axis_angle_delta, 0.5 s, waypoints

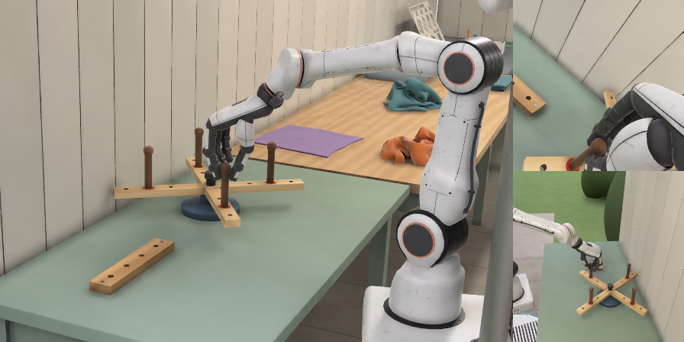R 522 -180 951, 6 1 -100, 99 -11 6, 8, tips 21 50 177, 30 84 179, 5 73 176, -18 74 172, -39 77 155. Camera 226 1677 1548, 11 -95 -30, -99 -13 4

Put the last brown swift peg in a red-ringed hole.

position: 0.1 0.0 1.3; gripper: 2.8; thumb: 0.1 -1.1 0.0; index: 0.0 1.1 -0.1; middle: 0.0 1.6 0.1; ring: 0.1 1.4 -0.1; little: 0.0 1.5 0.0
